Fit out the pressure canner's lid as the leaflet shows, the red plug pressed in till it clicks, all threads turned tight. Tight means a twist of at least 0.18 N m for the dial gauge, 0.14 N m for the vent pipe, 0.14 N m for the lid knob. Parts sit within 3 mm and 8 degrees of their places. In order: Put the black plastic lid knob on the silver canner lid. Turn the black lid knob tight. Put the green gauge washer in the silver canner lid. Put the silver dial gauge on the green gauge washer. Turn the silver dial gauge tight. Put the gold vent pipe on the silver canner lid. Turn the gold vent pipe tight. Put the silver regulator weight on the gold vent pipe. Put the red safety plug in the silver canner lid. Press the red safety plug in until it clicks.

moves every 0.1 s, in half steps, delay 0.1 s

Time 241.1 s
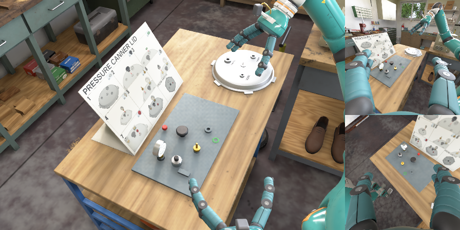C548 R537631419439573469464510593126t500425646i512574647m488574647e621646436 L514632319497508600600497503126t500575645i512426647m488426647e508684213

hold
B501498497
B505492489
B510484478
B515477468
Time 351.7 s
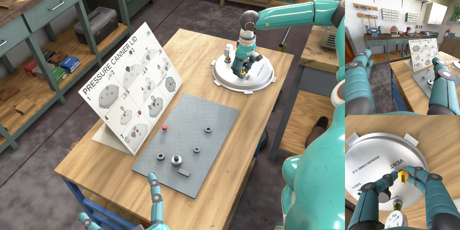C548 R552699483500600500413500451015t500483645i512514646m488515646e623629464 L460632313443508582582497557126t500575645i512426647m488426647e509690227

R500502500500522500500
Rt500512496i500493497m500492497
Rt500513495i500492497m500491497
Rt500510497i500494498m500493498
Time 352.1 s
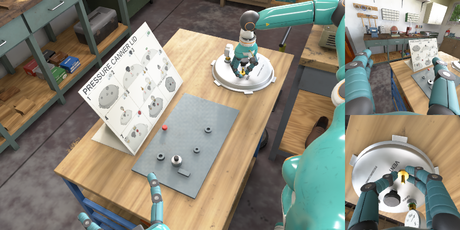C548 R552699483500600500403500478015t500483645i512514646m488516646e623627463 L460632313443508582582497557126t500575645i512426647m488426647e509690227

Rt500503499i500498499m500498499
R500502500500498500500t500499500i500501500m500501500
R501502502500492500500t500498500i500502500m500502500
R501502502500480500500t500497500i500503500m500503500
R499502502500444500500t500496500i500504500m500504500
R499500504500404500500t500495500i500508500m500505500
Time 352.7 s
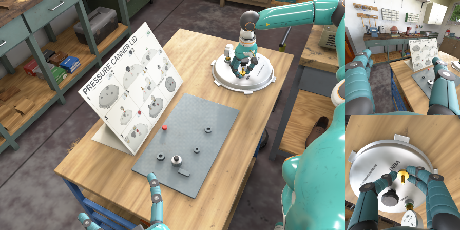C548 R552700483500600500406500465021t500480645i512517646m488518646e623627463 L460632313443508582582497557126t500575645i512426647m488426647e509690227

R499500504499386498500i500506500
R499500502499384498500t500499500
R496500501498382501500i500501500
R496500501498382501500
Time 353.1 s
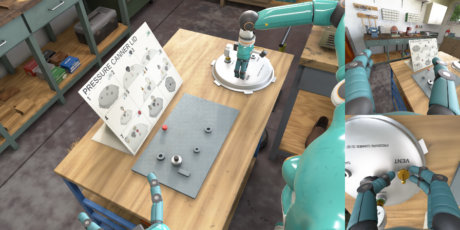C548 R551700484500600500464500407030t500476645i512523647m488522646e622628464 L460632313443508582582497557126t500575645i512426647m488426647e509690227

R498500501500384500500
R498500499500384500500
R498500499500382500500
R498500499500382500500
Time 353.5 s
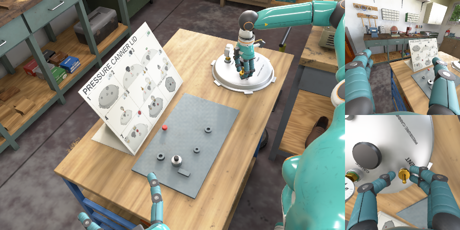C548 R551700484500600500550500413030t500476645i512523647m488523646e622629464 L460632313443508582582497557126t500575645i512426647m488426647e509690227

R497500497498382499500
R497500497498384499500
R499500498500384500500e498492499
R501500498500382500500
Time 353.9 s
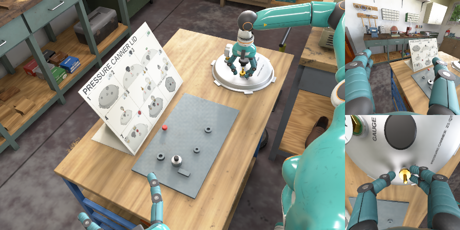C548 R550700483500600500599500484030t500476645i512523647m488523646e622630464 L460632313443508582582497557126t500575645i512426647m488426647e509690227

R501498498498382501500
R501502496498382501500
R501502498498384501500
R501500498500382500500
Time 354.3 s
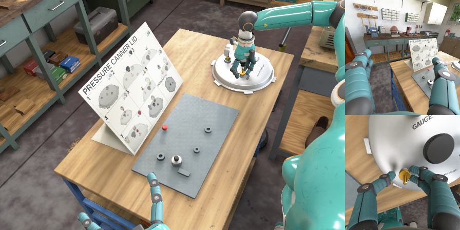C548 R551700482500600500574500567030t500476645i512523647m488523646e622629464 L460632313443508582582497557126t500575645i512426647m488426647e509690227

R504500499500382500500
R504500499498384501500
R502498499498382501500
R502500501500384500500
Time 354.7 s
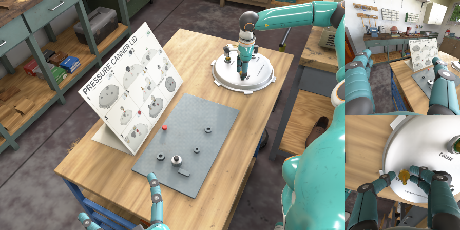C548 R551700482500600500495500600030t500476645i512523647m488523646e623629464 L460632313443508582582497557126t500575645i512426647m488426647e509690227

R504500501500384500500
R502500501500390500500
R502500501499432498500
R501500502499476498500
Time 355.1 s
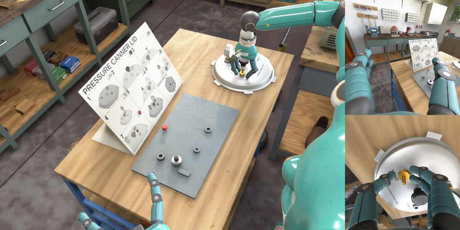C548 R552700482499600500428499569030t500476645i512523647m488523646e624629464 L460632313443508582582497557126t500575645i512426647m488426647e509690227

hold
hold
Rt500504500i500496500m500496500
R499500498500502500500i500495500m500495500
Rt500504500
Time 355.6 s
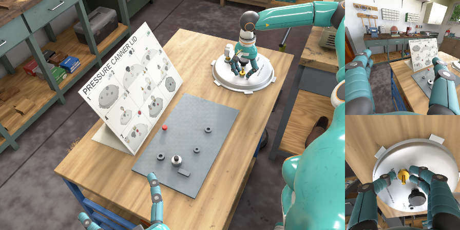C548 R552700483500600500421500561028t500477645i512523647m488522646e623630464 L460632313443508582582497557126t500575645i512426647m488426647e509690227

R500500500500510500500t500504500i500495500m500495500
R500500500500546500500t500504500i500495500m500501500
R498500499500586500500t500504500i500495500m500501500
R498500499500604500500t500501500i500499500m500498500e496492499
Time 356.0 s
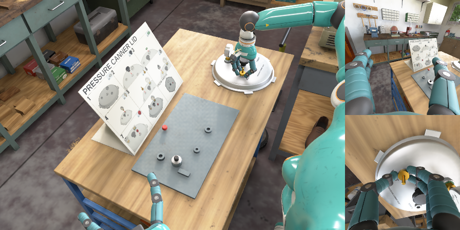C548 R552699482500600500438500579019t500482645i512517647m488519647e623630464 L460632313443508582582497557126t500575645i512426647m488426647e509690227

R498500499502608501500t500505498i500497499m500492498
R498500501502610501500t500509496i500494497m500488496
R500502500500610500500t500512495i500492497m500487496
R500500500500608500500i500492497m500488496
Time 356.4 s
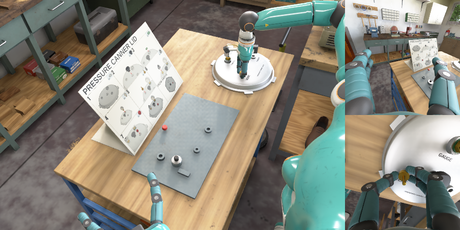C548 R551700482500600500516500599016t500484645i512515646m488518647e623629464 L460632313443508582582497557126t500575645i512426647m488426647e509690227

R498500499500610500500i500492497m500487496
R498500499500610500500
R499500498500610500500
R499500498500610500500
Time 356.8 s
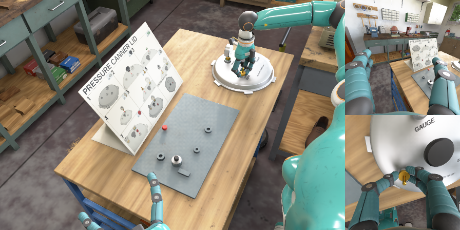C548 R551700483500600500583500555015t500484645i512515646m488518647e622629464 L460632313443508582582497557126t500575645i512426647m488426647e509690227

R498500499500610500500
R498500499500608500500
R498500499500608500500
R498500499501610502500
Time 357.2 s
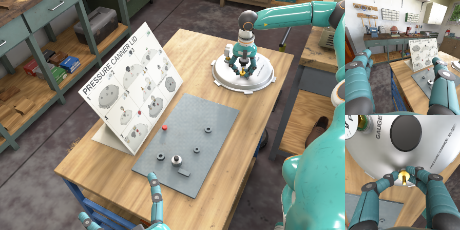C548 R551700484500600500597500475015t500484645i512515646m488518647e622630464 L461632313443508582582497557126t500575645i512426647m488426647e509690227

R498500499502610501500
R498500499502610499500
R498500499500608500500e498492499
R498500499501610502500
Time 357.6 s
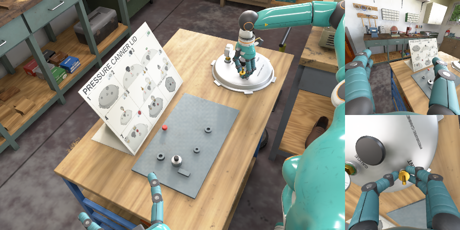C548 R552700484501600500547500412015t500484645i512515646m488518647e622630464 L461632313443508582582497557126t500575645i512426647m488426647e509690227

R498500499502610501500
R498500499502608501500
R498500499501608502500
R496500501501610502500
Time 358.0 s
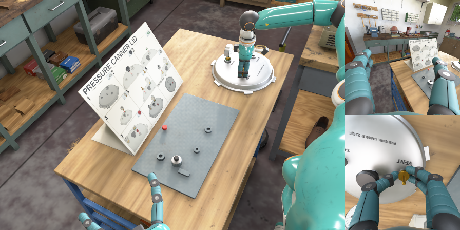C548 R552700483500600500467500406015t500484645i512514646m488517647e623628464 L461632313443508582582497557126t500575645i512426647m488426647e509690227

R496500501501610502500
R498500501502610499500
R498500501502602499500
R499500502502564501500
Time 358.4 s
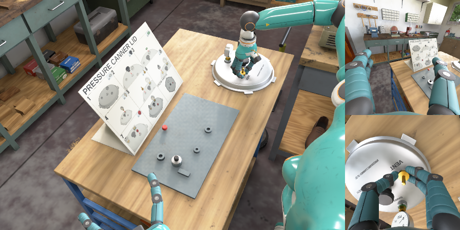C548 R552700483500600500408500460015t500484645i512514646m488517647e623628464 L461632312443508582582497557126t500575645i512426647m488426647e509690227

R499500502
R499500504500504500500
hold
hold
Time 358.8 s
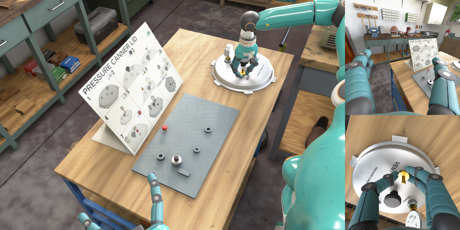C548 R552700483500600500402500479015t500484645i512514646m488517647e623628463 L460632312443508582582497557126t500575645i512426647m488426647e509690227

R500500500500500500500
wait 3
R499500502500498500500t500510496i500495498m500490496
R499500504500496500500t500504499i500498500m500496499
R499500504500494500500t500499500i500501500m500501500
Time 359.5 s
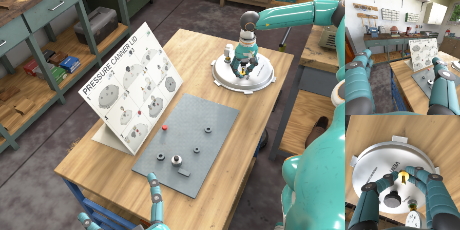C548 R552700483500600500402500478015t500484645i512514646m488517646e623628464 L460632313443508582582497557126t500575645i512426647m488426647e509690227

R499500504500482500500t500498500i500502500m500502500
R499500504500444500500t500497500i500503500m500503500
R497500505500404500500t500496500i500504500m500504500
R497500505500386500500t500495500i500506500m500504500
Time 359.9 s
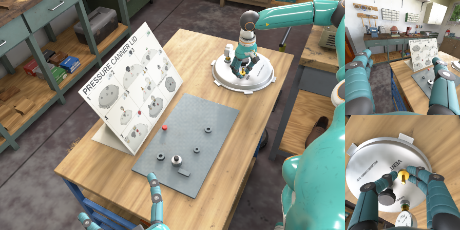C548 R552700483500600500409500458020t500481645i512517646m488519647e623628464 L460632313443508582582497557126t500575645i512426647m488426647e509690227

R499502502500382500500i500506500
R498502501498382501500
R496500499498382501500i500502500
R496500499500382500500
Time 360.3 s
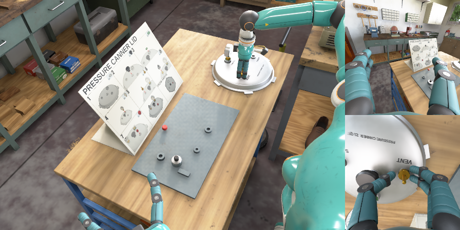C548 R551700484500600500484500401030t500476645i512523647m488523647e623629464 L460632313443508582582497557126t500575645i512426647m488426647e509690227

R498500499500382500500i500499500
R498500499500384500500
R498500499500382500500
R498500499499382498500e496494499
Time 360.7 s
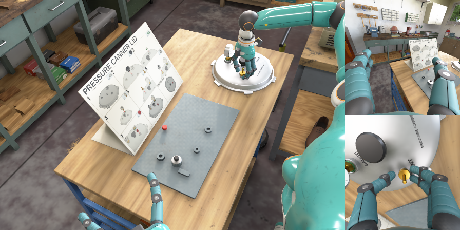C548 R551700484500600500558500419030t500476645i512523646m488523647e622630464 L460632313443508582582497557126t500575645i512426647m488426647e509690227

R499500498499384498500
R499498496498384501500
R499500496498382501500
R501500498498382501500
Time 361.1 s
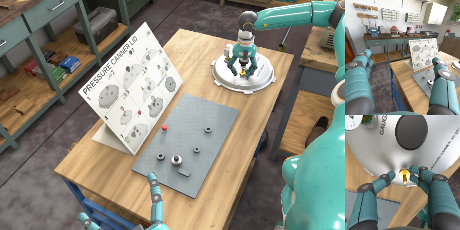C548 R550700483500600500600500506030t500476645i512523646m488523647e622629464 L460632313443508582582497557126t500575645i512426647m488426647e509690227

R501500498500384500500
R501500498500384500500
R503500497498384501500
R504500499498384501500
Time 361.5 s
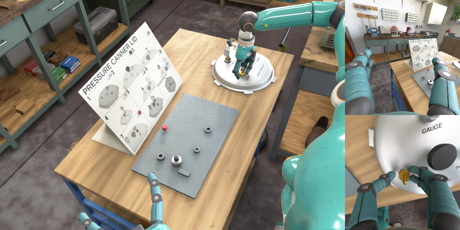C548 R551700482500600500567500574030t500476645i512523646m488523647e622630464 L460632313443508582582497557126t500575645i512426647m488426647e509690227

R502500499500382500500
R502502499500382500500
R502500499500382500500
R502498501499382498500
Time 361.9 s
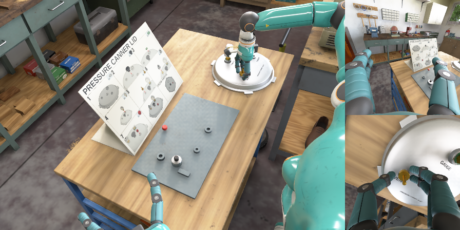C548 R551700482500600500474500596030t500476645i512523646m488523647e623630464 L460632313443508582582497557126t500575645i512426647m488426647e509690227

R503500503498392499500
R502502501498432501500
hold
hold
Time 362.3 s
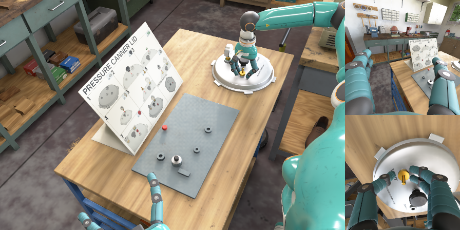C548 R552700482500600500422500562030t500476645i512523646m488523647e624630464 L460632313443508582582497557126t500575645i512426647m488426647e509690227

hold
R498498501t500504500i500495500m500495500
hold
R500500500500502500500t500504500i500495500m500495500
R500500500500510500500t500504500i500495500m500495500
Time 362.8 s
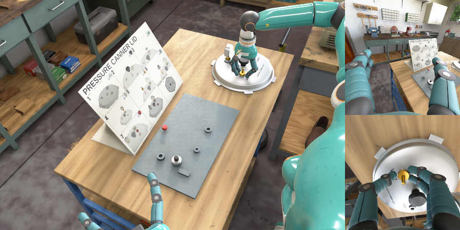C548 R552700483500600500422500562023t500479645i512519647m488519647e623630464 L460632313443508582582497557126t500575645i512426647m488426647e509690227

R500500500500546500500t500504500i500495500m500495500
R499500498502584499500t500504500i500495500m500499500e494492500
R499500498502604499500t500502499i500499499m500497499
R498500499500608500500t500506497i500495498m500493497
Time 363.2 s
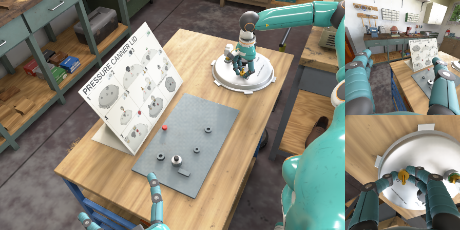C548 R551700482500600500456500590018t500482646i512516647m488518648e623629464 L460632313443508582582497557126t500575645i512426647m488426647e509690227

R498502501500608500500t500511495i500492496m500488495
R498500499500610500500t500512495i500491496m500487495
R498498499502610499500t500511496i500491497
R498498499502610499500
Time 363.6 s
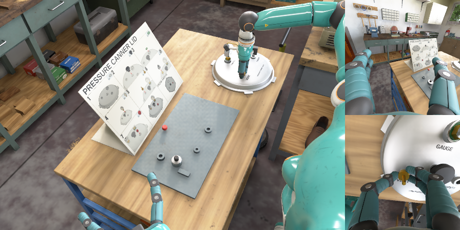C548 R551700483500600500536500593016t500484644i512515646m488517647e622630464 L460632313443508582582497557126t500575645i512426647m488426647e509690227

R498498501501608502500
R498498501501608502500
R498498501502610499500
R496500501502610499500
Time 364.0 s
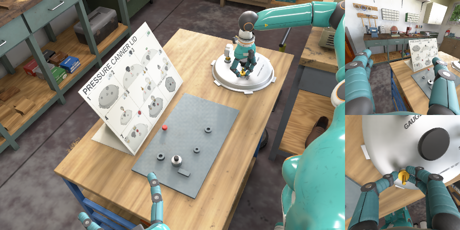C548 R551700483500600500593500536016t500484645i512515646m488517647e622630464 L460632313443508582582497557126t500575645i512426647m488426647e509690227

R498500501501608502500
R498498501501608502500
R498498501500610500500
R498500501500610500500
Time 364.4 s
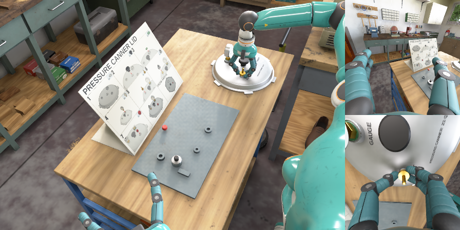C548 R551700484500600500590500456016t500484645i512515646m488517647e622630464 L461632313443508582582497557126t500575645i512426647m488426647e509690227

R498500501502608501500e499490498
R498498501502610501500
R498500501500610500500
R498500501500610500500
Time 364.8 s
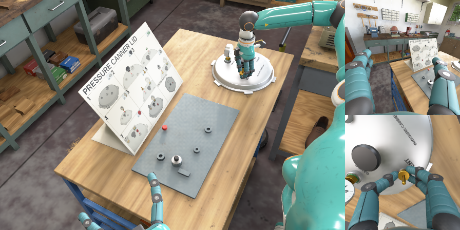C548 R551700484500600500528500404016t500484645i512515646m488517647e622629464 L461632313443508582582497557126t500575645i512426647m488426647e509690227

R498500501502610501500
R500500500502610501500
R500498500502608501500
R498500501501608502500
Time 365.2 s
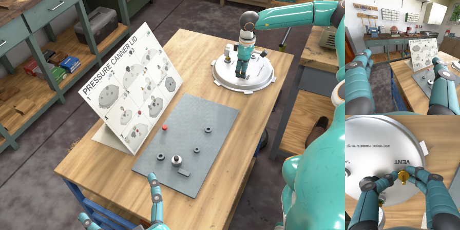C548 R552700483500600500457500410016t500484645i512515646m488517647e623629464 L461632313443508582582497557126t500575645i512426647m488426647e509690227

R498500501501610502500
R500500500502604499500
R501500502502564499500
hold
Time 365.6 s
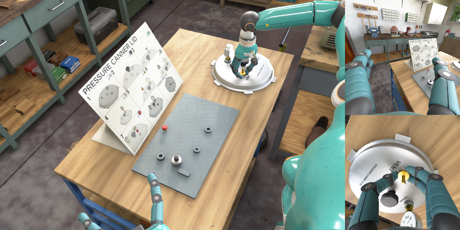C548 R552700483500600500405500469015t500483645i512515646m488517646e623629464 L461632313443508582582497557126t500575645i512426647m488426647e509690227

hold
R499500502500500500500
hold
Rt500508497i500494498m500492497
Rt500503499i500498499m500497499
R501500502500498500500t500499500i500501500m500501500
R501500502500492500500t500498500i500502500m500502500
R499500504500480500500t500497500i500503500m500503500
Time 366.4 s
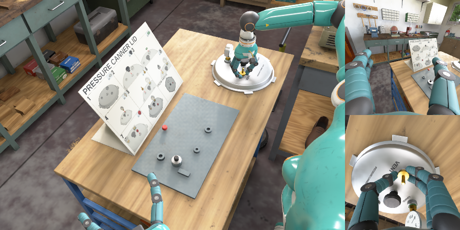C548 R552700483500600500403500478017t500482645i512516646m488518647e623629464 L460632313443508582582497557126t500575645i512426647m488426647e509690227

R499500504500444500500t500496500i500504500m500504500
R499500502500404500500t500496500i500506500m500504500
R499500502498386501500t500497500i500506500
R498500501498384501500t500498500i500504500
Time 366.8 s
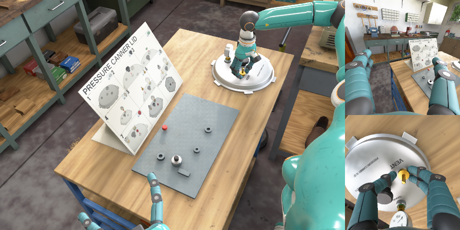C548 R552700484500600500414500449024t500479645i512520647m488521647e623629464 L460632313443508582582497557126t500575645i512426647m488426647e509690227

R496500501500384500500i500501500e494494500
R496500501500382500500
R496498499498382501500
R498500499498384499500
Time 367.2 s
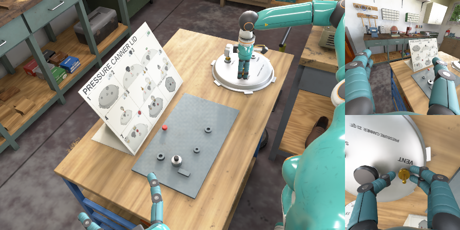C548 R551700484500600500496500400030t500476645i512524647m488523647e622629464 L460632313443508582582497557126t500575645i512426647m488426647e509690227

R498500499500382500500
R498500499500382500500
R499500498500384500500
R499500496498382501500
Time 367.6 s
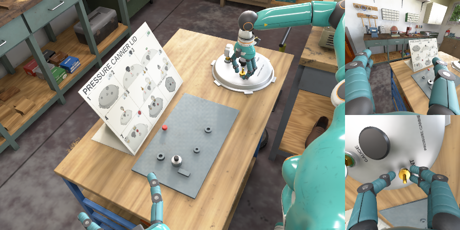C548 R551700484500600500575500434030t500476645i512523647m488523647e622630464 L460632313443508582582497557126t500575645i512426647m488426647e509690227

R499500496498382501500
R499500498500384500500
R499500498500384500500
R501500498500382500500
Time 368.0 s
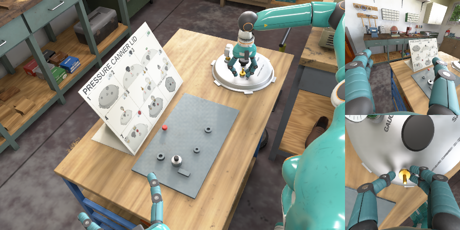C548 R550700483500600500599500517030t500476645i512523647m488523647e622630464 L460632313443508582582497557126t500575645i512426647m488426647e509690227

R503500497498382501500
R504500499498384501500
R502500499500384500500
R502500499500382500500e498492499
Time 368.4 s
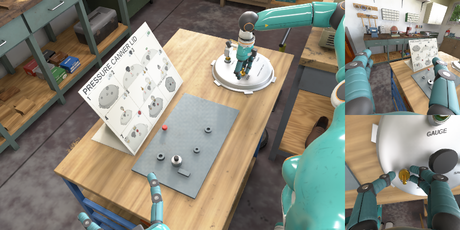C548 R551700482500600500558500581030t500476645i512523647m488523647e623630464 L460632313443508582582497557126t500575645i512426647m488426647e509690227

R504500499499382498500
R502500499498382501500
R502500501498384501500
R503500503500392500500
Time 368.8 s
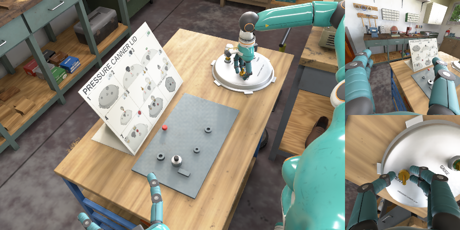C548 R551700482500600500462500593030t500476645i512523647m488523647e623629464 L460632313443508582582497557126t500575645i512426647m488426647e509690227

R502500501500432500500
R500500500500476500500
R500500500
hold
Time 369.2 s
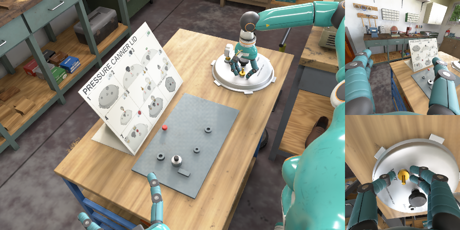C548 R552700483500600500421500562030t500476645i512523647m488523647e623629464 L460632313443508582582497557126t500575645i512426647m488426647e509690227

Rt500503500i500496500m500496500
Rt500504500i500495500m500495500
R500500500499502498500i500495500m500495500
Rt500504500i500495500m500495500
R500500500500510500500t500504500i500495500m500495500
